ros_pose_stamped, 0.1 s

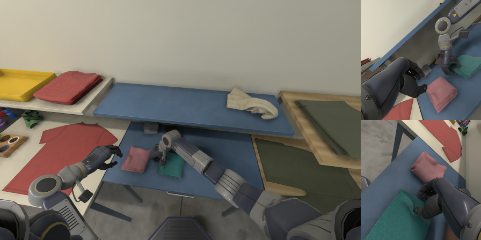R 449 114 836, -3 -19 -98, 16 97 -19, 30, tips 15 24 124, 21 69 125, 4 70 125, -12 70 122, -28 72 109. L 377 281 1011, 37 -20 -91, -80 43 -42, 21, tips 15 -29 124, 21 -64 125, 4 -65 125, -13 -65 122, -28 -67 110. Base. Head 0 48. Camera 112 1 1567, 67 0 -75, 0 -100 0
right_pose: {position: {x: 0.4487, y: 0.1137, z: 0.8365}, orientation: {x: -0.082, y: -0.992, z: 0.094, w: 0.009}}
right_gripper: {position: 0.0304}
right_thumb: {thumb_x: 0.0151, thumb_y: 0.0240, thumb_z: 0.1242}
right_index: {index_x: 0.0212, index_y: 0.0694, index_z: 0.1252}
right_middle: {middle_x: 0.0039, middle_y: 0.0695, middle_z: 0.1253}
right_ring: {ring_x: -0.0122, ring_y: 0.0699, ring_z: 0.1218}
right_little: {little_x: -0.0276, little_y: 0.0719, little_z: 0.1091}
left_pose: {position: {x: 0.3769, y: 0.2811, z: 1.0112}, orientation: {x: -0.500, y: 0.838, z: -0.187, w: 0.111}}
left_gripper: {position: 0.0207}
left_thumb: {thumb_x: 0.0151, thumb_y: -0.0288, thumb_z: 0.1240}
left_index: {index_x: 0.0209, index_y: -0.0645, index_z: 0.1254}
left_middle: {middle_x: 0.0038, middle_y: -0.0646, middle_z: 0.1253}
left_ring: {ring_x: -0.0127, ring_y: -0.0651, ring_z: 0.1219}
left_little: {little_x: -0.0278, little_y: -0.0668, little_z: 0.1096}
base: {forward: 0.0000, left: 0.0000, turn_left: 0.000}
head: {pan: -0.001, tilt: 0.839}

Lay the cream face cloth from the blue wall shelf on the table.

right_pose: {position: {x: 0.4508, y: 0.1242, z: 0.8367}, orientation: {x: -0.083, y: -0.994, z: 0.068, w: 0.008}}
right_gripper: {position: 0.0302}
right_thumb: {thumb_x: 0.0152, thumb_y: 0.0236, thumb_z: 0.1241}
right_index: {index_x: 0.0211, index_y: 0.0699, index_z: 0.1250}
right_middle: {middle_x: 0.0035, middle_y: 0.0703, middle_z: 0.1256}
right_ring: {ring_x: -0.0122, ring_y: 0.0701, ring_z: 0.1218}
right_little: {little_x: -0.0272, little_y: 0.0721, little_z: 0.1096}
left_pose: {position: {x: 0.3768, y: 0.2810, z: 1.0112}, orientation: {x: -0.500, y: 0.838, z: -0.187, w: 0.111}}
left_gripper: {position: 0.0209}
left_thumb: {thumb_x: 0.0151, thumb_y: -0.0290, thumb_z: 0.1240}
left_index: {index_x: 0.0211, index_y: -0.0650, index_z: 0.1255}
left_middle: {middle_x: 0.0039, middle_y: -0.0650, middle_z: 0.1250}
left_ring: {ring_x: -0.0127, ring_y: -0.0651, ring_z: 0.1218}
left_little: {little_x: -0.0277, little_y: -0.0668, little_z: 0.1095}
head: {pan: -0.003, tilt: 0.841}
